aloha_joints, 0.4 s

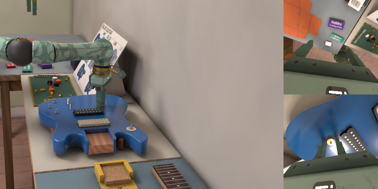R joints 105 65 -94 69 -122 107 11, 548 -516 70, 0 0 -100, -64 -77 0, 30. L joints 146 53 -111 94 163 -130 86, 490 320 292, 0 0 -100, 0 -100 0, 110. Torso joints 233. Base. Camera -8 -1820 627, 46 82 -34, 88 -47 7
[2.556, 0.924, -1.936, 1.636, 2.851, -2.267, 1.502, 1.00, 1.829, 1.127, -1.649, 1.211, -2.130, 1.864, 0.189, 0.27, 0.233, 0.000, 0.000, 0.000]

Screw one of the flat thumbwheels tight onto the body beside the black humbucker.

[2.556, 0.924, -1.936, 1.636, 2.851, -2.267, 1.502, 1.00, 1.879, 1.125, -1.728, 1.209, -2.082, 1.833, -0.793, 0.27, 0.233, 0.000, 0.000, 0.000]
